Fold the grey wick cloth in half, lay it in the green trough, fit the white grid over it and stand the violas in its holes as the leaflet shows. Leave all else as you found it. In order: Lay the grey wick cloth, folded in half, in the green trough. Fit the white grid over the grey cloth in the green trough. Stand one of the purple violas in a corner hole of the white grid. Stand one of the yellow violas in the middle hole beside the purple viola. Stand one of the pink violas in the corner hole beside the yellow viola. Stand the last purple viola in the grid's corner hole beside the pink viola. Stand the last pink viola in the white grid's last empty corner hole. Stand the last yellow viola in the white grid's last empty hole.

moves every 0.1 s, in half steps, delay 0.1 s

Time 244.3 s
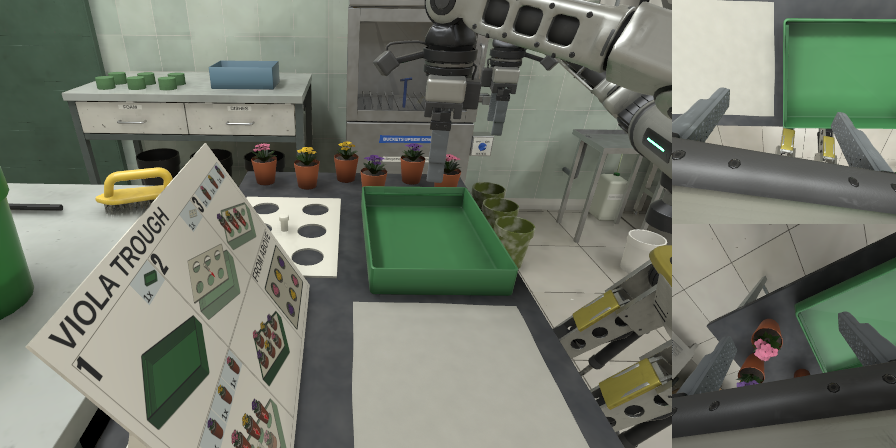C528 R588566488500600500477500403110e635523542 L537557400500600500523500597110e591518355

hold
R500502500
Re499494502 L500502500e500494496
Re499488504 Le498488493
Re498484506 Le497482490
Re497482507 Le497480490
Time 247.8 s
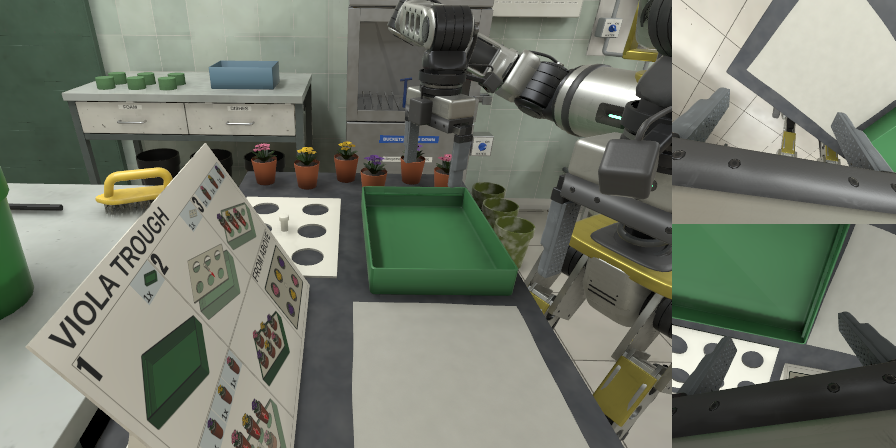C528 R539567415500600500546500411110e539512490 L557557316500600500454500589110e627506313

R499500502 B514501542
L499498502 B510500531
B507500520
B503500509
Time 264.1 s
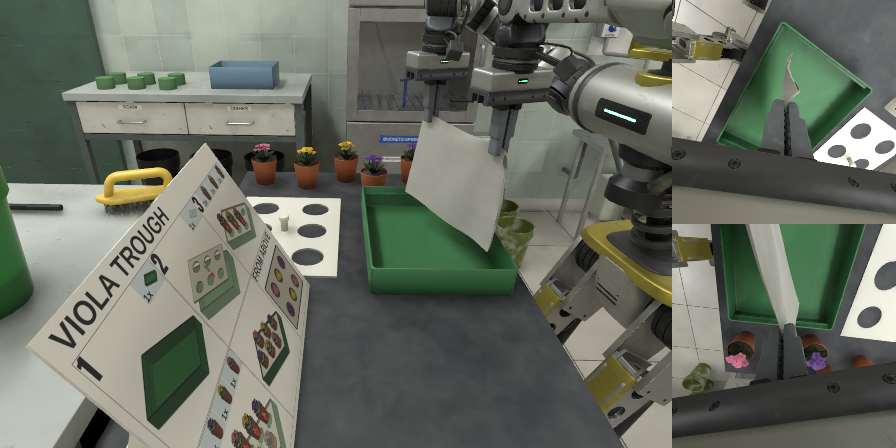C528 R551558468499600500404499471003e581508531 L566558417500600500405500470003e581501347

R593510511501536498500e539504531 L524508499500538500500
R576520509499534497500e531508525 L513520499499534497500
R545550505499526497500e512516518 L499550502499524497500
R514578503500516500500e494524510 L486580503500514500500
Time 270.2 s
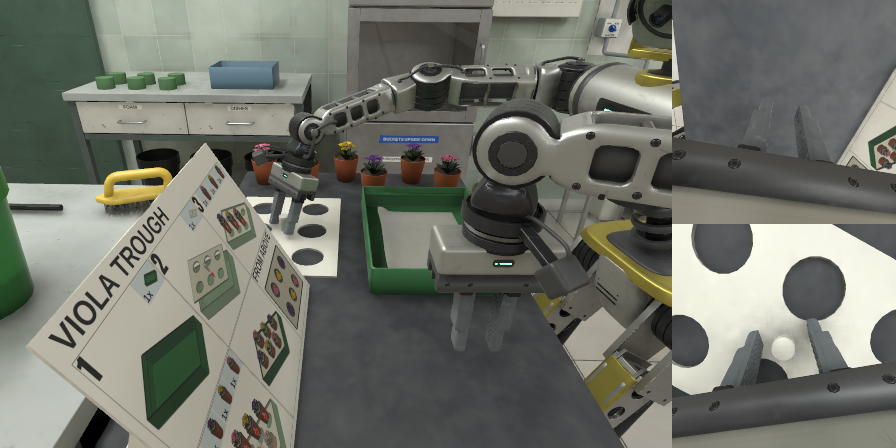C528 R470614454473594479438500578033e550545492 L536582334500600500400500500025e603527307

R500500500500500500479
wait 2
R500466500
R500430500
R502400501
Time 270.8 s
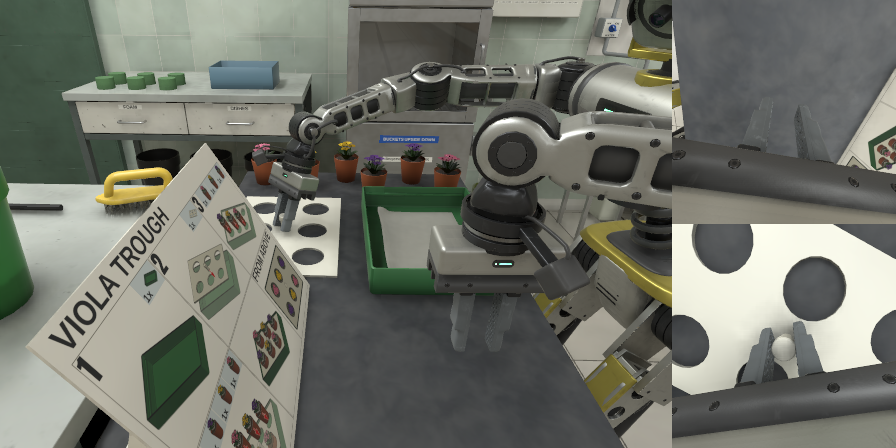C528 R470612454474594479438500578021e550544493 L536582334500600500400500500025e603527307

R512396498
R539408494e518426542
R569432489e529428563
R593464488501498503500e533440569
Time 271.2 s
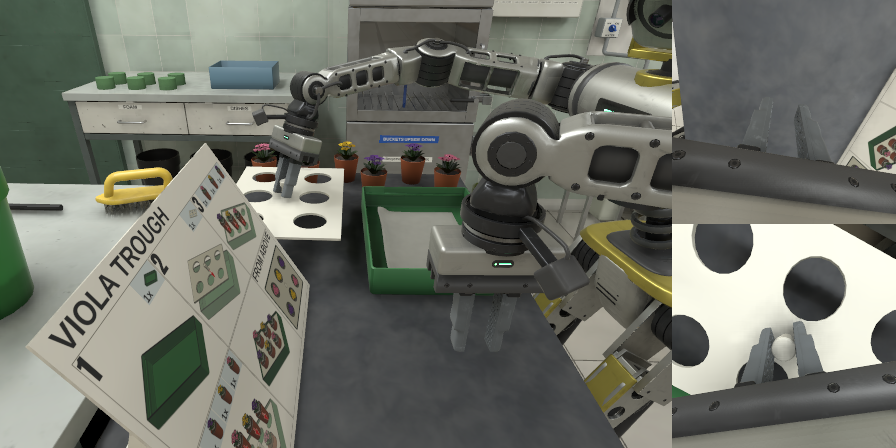C528 R474591454473594479438500578021e552531498 L536582334500600500400500500025e603527307

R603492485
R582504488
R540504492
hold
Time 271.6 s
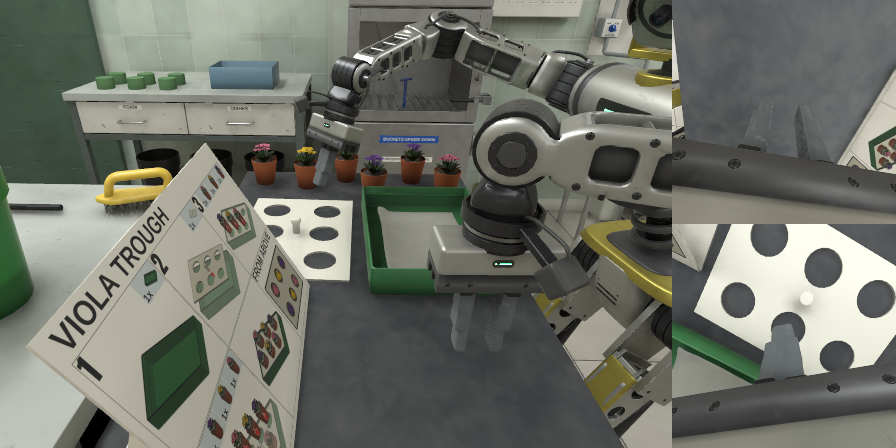C528 R493586451471594479437498578000e560521512 L536582334500600500400500500025e603527307

hold
R485510505500512500516
R472520510500526500533
R465526512499532497500
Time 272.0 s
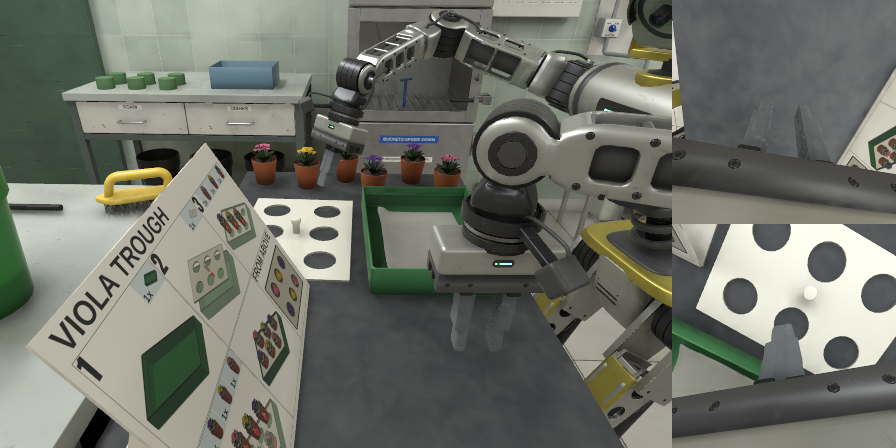C528 R493587451471594480440498580000e559521511 L536582334500600500400500500025e603527307

R465528512499532497520
R465526512498532499500
R468524511500530500500
R480514507500518500500
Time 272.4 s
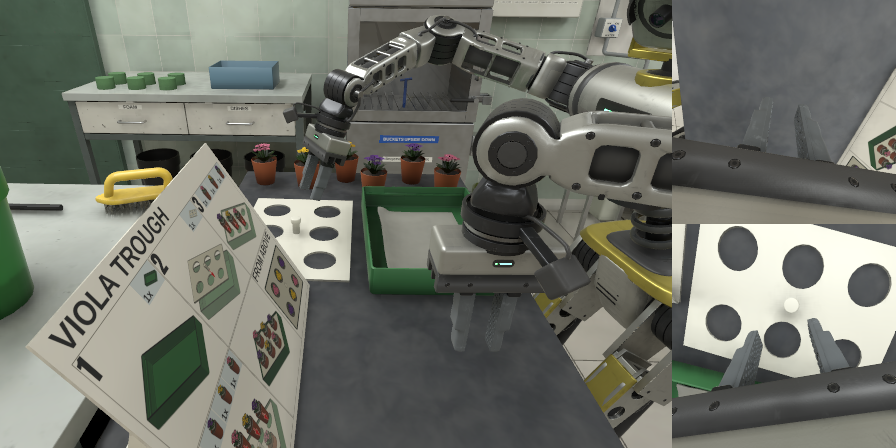C528 R485593453469594486460500592050e556524506 L536582334500600500400500500025e603527307

R492506503500506500500
R499500502
hold
R501504498
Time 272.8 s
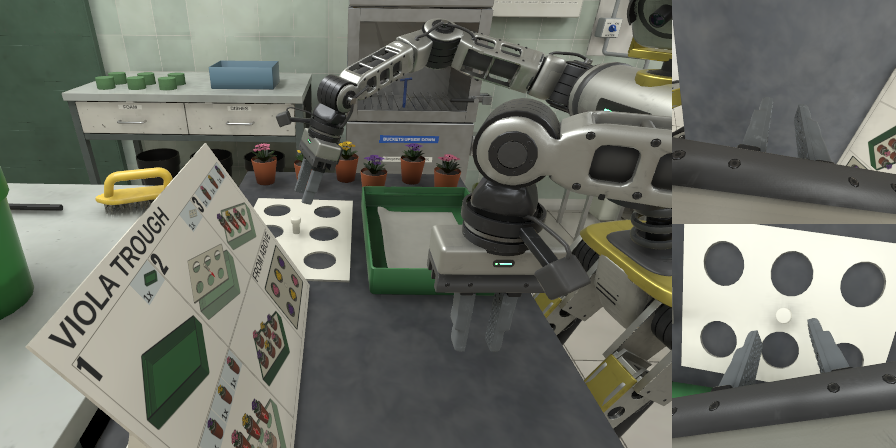C528 R483595454468594489468500595050e555525504 L536582334500600500400500500025e603527307

R493522497
R484544496
R479558494
R479564494
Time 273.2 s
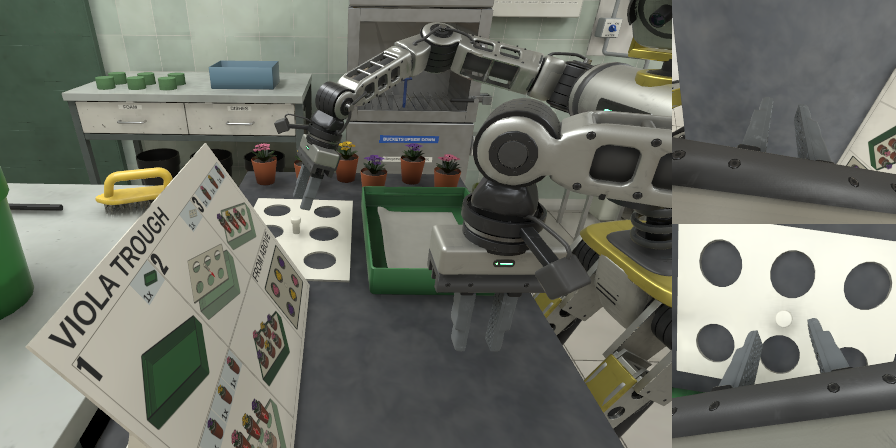C528 R481600454468594489468500595050e554528502 L536582334500600500400500500025e603527307

R481560493
R483552493
R489530496
hold
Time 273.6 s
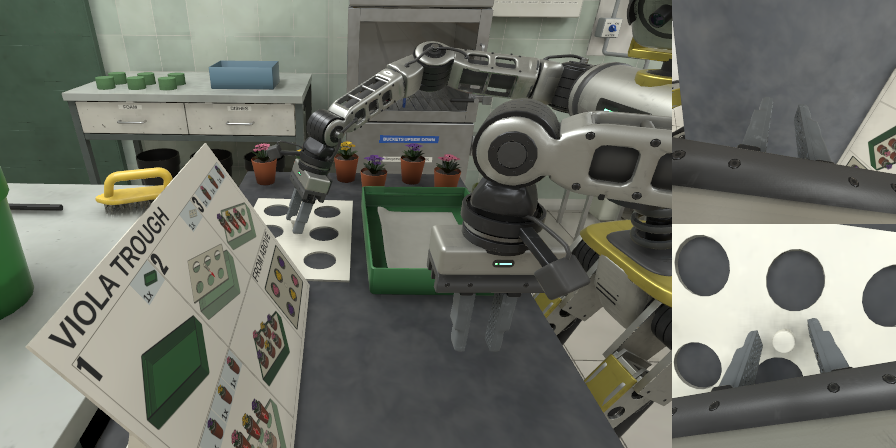C528 R477612452468594489468500595050e551537497 L536582334500600500400500500025e603527307

hold
R500500500500500500460
R500500500500500500460
R500500500500500500460
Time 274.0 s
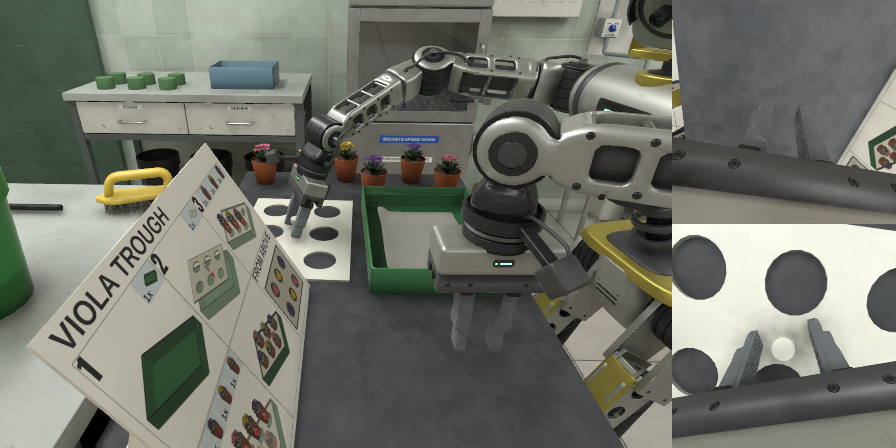C528 R477614452468594489468500595036e551538496 L536582334500600500400500500025e603527307

R500498500500500500479
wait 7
R500496500
hold
hold
hold
R500464500
R500428500
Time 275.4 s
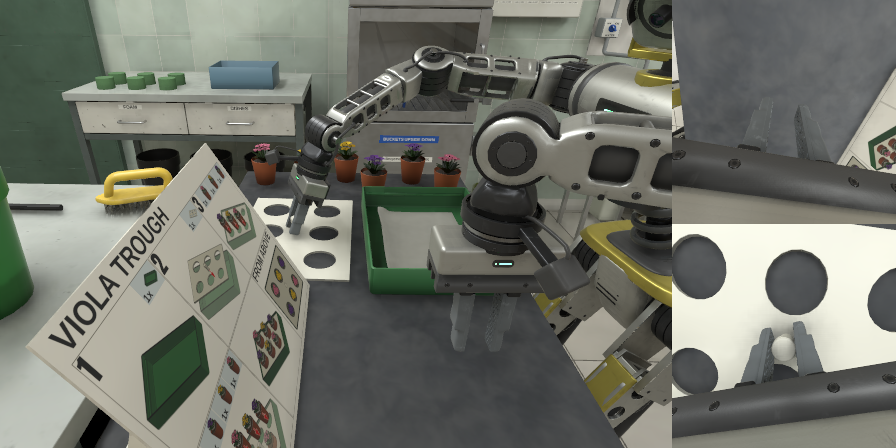C528 R477614452468594489468500595021e551538496 L536582334500600500400500500025e603527307

R500402500
R506398500e512444509
R526402506e520436525
R552416510
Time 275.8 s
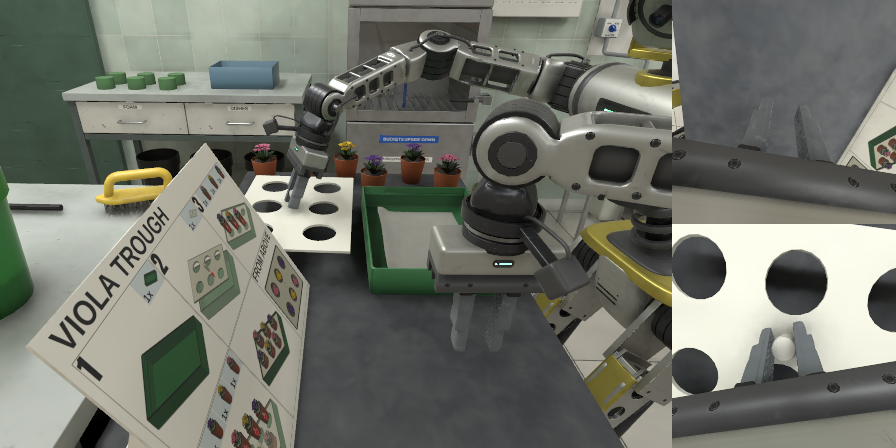C528 R477596452468594489468500595021e553528498 L536582334500600500400500500025e603527307

R579448518502498501500
R598478519
R605496512502498501500
R607500502
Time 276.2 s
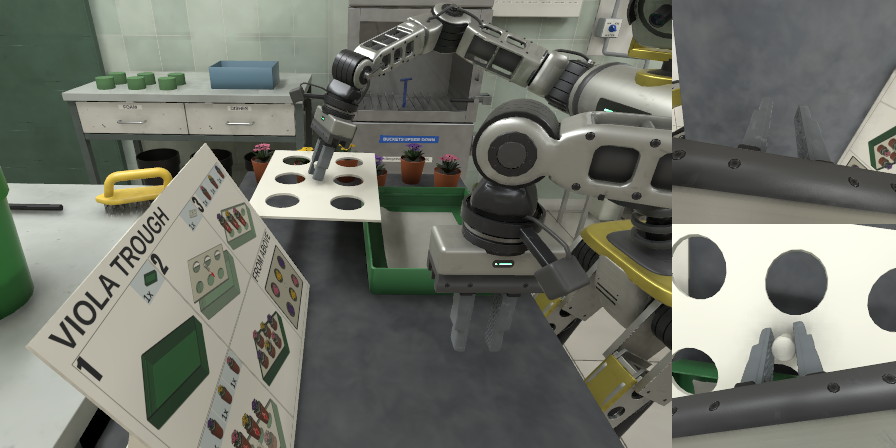C528 R492584456467594490467499594021e561516511 L536582334500600500400500500025e603527307

R607500486500498500500e531490542
R605500473499496502500
R601502463501496503500
R599508456
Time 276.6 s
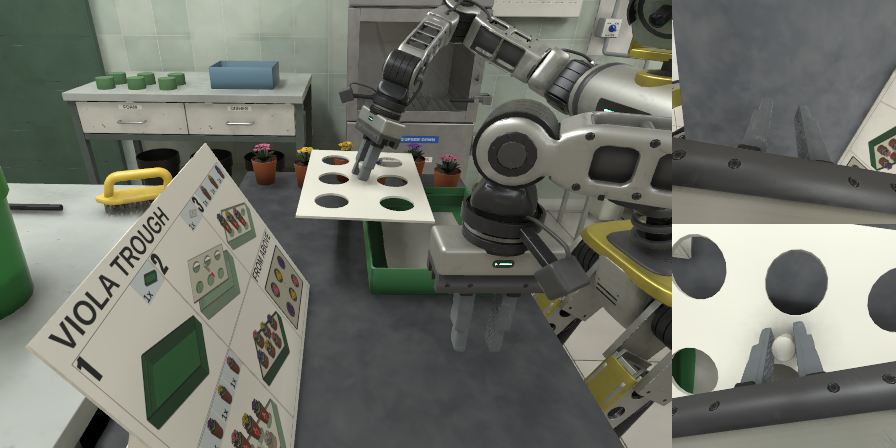C528 R515583454466593490466498594021e568513520 L536582334500600500400500500025e603527307

R596522459
R591536467502498501500
R577546479e484498474
R561546488e484504474
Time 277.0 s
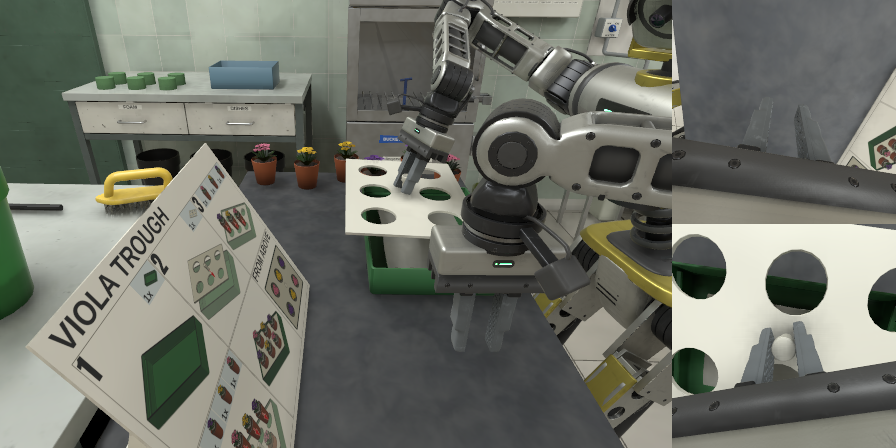C528 R535588445464593490465496594021e567510517 L536582334500600500400500500025e603527307

R535530492e490504487
Re497502497
hold
hold
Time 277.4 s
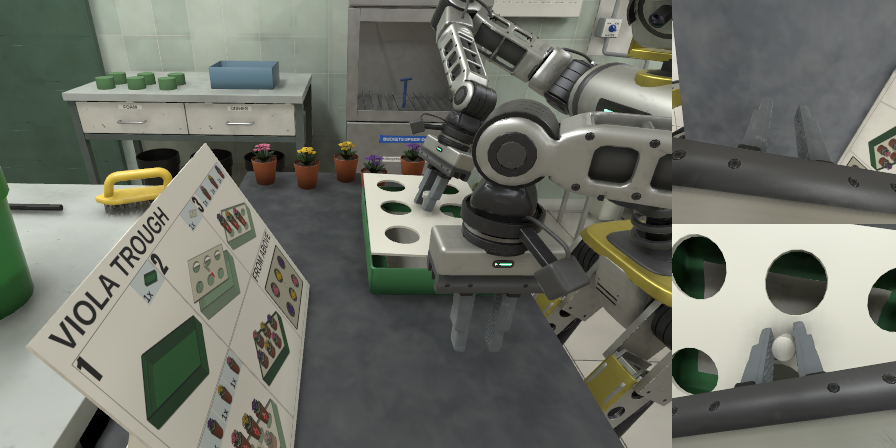C528 R543595443465593490464496593021e565511513 L536582334500600500400500500025e603527307

R500512500500498500500
R500526500
R503526499
R503514497
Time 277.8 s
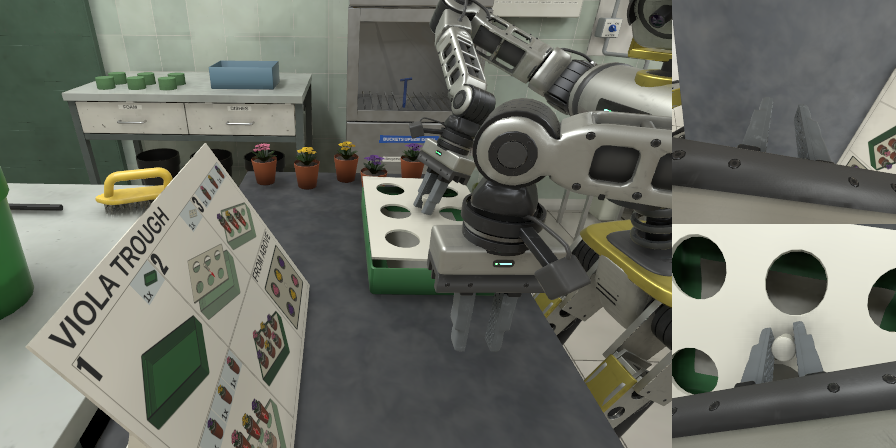C528 R543597444465593490464496593021e564512513 L536582334500600500400500500025e603527307

R507506494
R509504495
R506506496499500497500
R503508497
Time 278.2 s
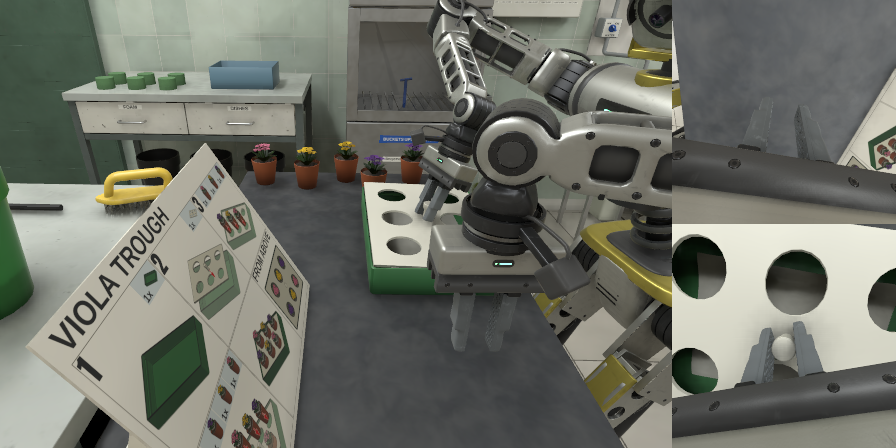C528 R544600443465593490464496593021e562514511 L536582334500600500400500500025e603527307

R500514500497500497500
R497518501496500494524
R497512501
R499504502
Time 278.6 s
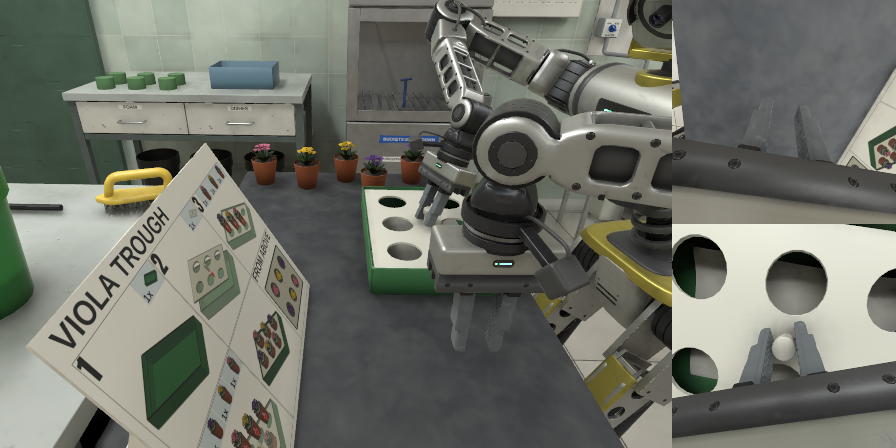C528 R544603442468594488464500593038e562516512 L536582334500600500400500500025e603527307

hold
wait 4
R502502501
hold
hold
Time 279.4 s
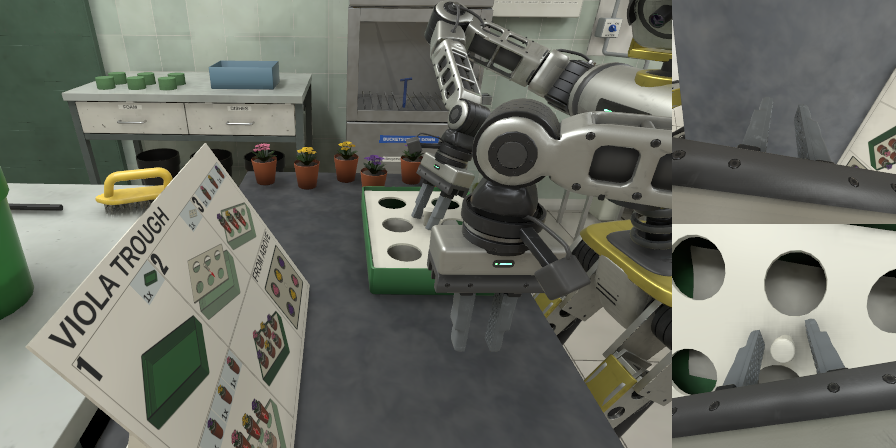C528 R544604442468594488464500593045e562516512 L536582334500600500400500500025e603527307

hold
R499466502e514476508
R497434507500500500505e531460521
R488420530501502496500e544464546
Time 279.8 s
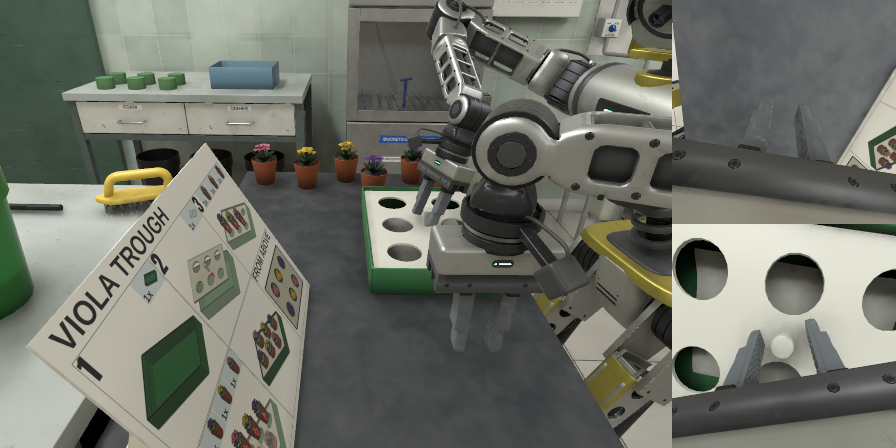C528 R544599443468594488464500593045e563515513 L536582334500600500400500500025e603527307

R479430558502506490511e553482566
R471456583503508486500
R470484598504510484508
R466496603505512483500e537552569
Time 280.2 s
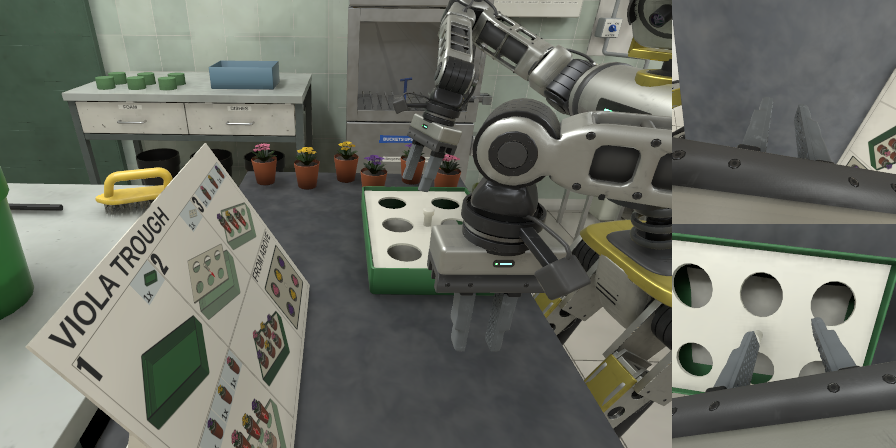C528 R540587457475596491468501595065e573511525 L536582334500600500400500500025e603527307

R465498604505512483507e534558561
R464500606505510483500e534542546
R465500604506510485507e529524531
R466500603506510485500e523520524
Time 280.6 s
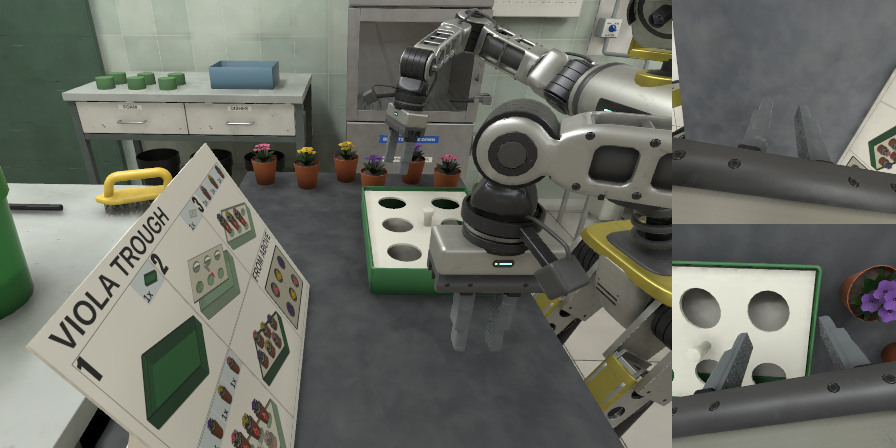C528 R532586479487599495476502597080e581521538 L536582334500600500400500500025e603527307

R466500603506510485506e514526519
R468500597506510485500e506524511
R474498582505510487500
R485498548503506493500
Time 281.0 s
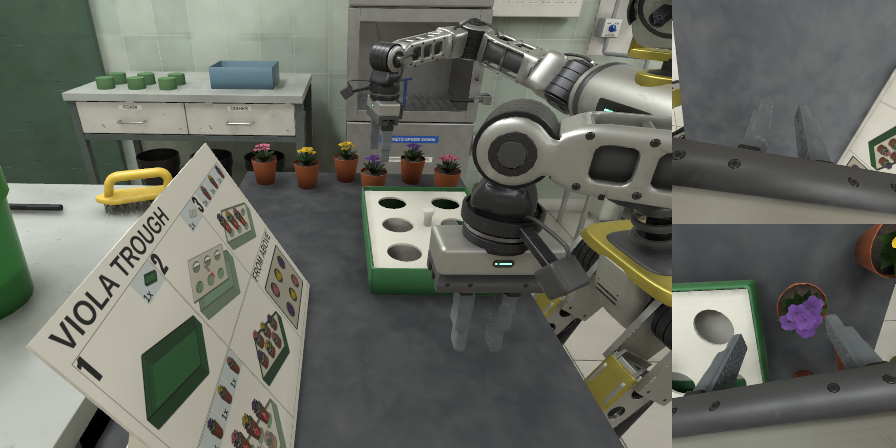C528 R525586500498600499484501599085e585526543 L536582334500600500400500500025e603527307

R494498515
hold
R498500499
R500504500500500500497
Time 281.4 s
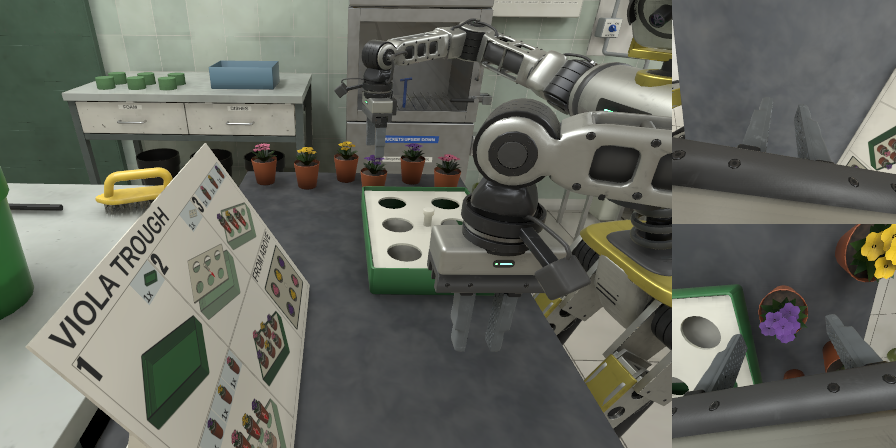C528 R524586504500600500485500599085e585527543 L536582334500600500400500500025e603527307

R500522500
R501544498500500500497
R501558498
R501564498500500500497
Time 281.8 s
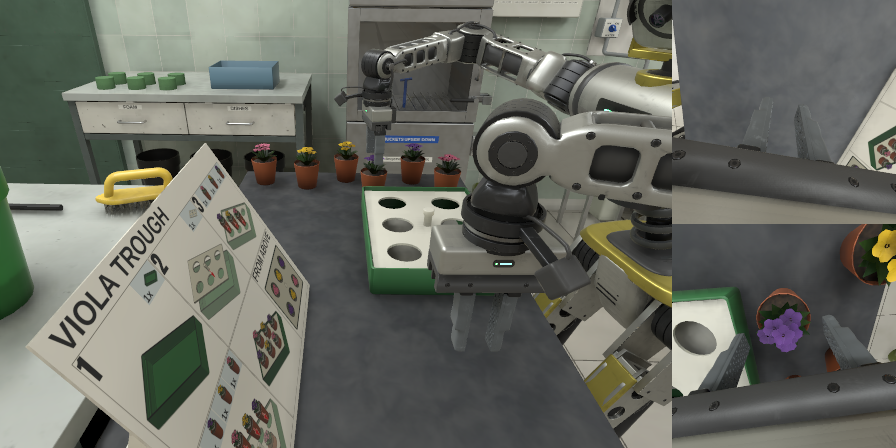C528 R524592504500600500485500599079e584528543 L536582334500600500400500500025e603527307

R501562498
R500552500
R500530500e497516501
hold
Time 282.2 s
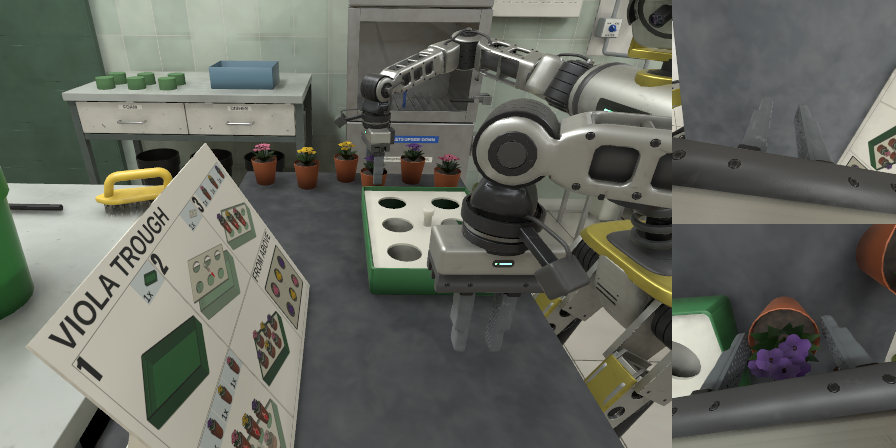C528 R524604504501600500485500599076e583532542 L536582334500600500400500500025e603527307

hold
R500498500500500500497
hold
R500500500500500500497
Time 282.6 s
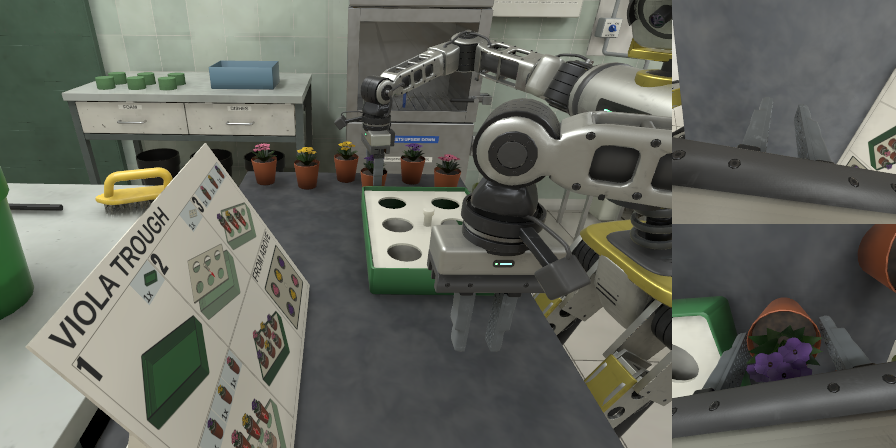C528 R524605504501600500485500599073e583533543 L536582334500600500400500500025e603527307

hold
R500500500500500500497
hold
R500500500500500500497
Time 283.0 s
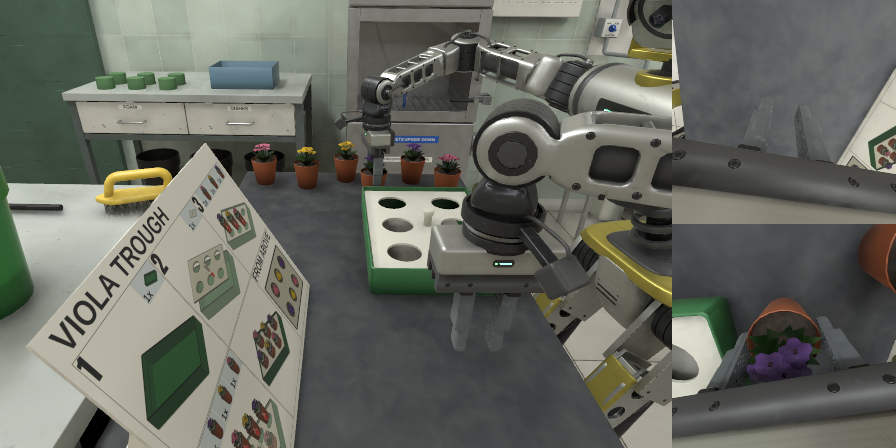C528 R524605504501600500485500599067e583533543 L536582334500600500400500500025e603527307

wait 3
R500464500500500500497
R501426498
R504400491
R509398478
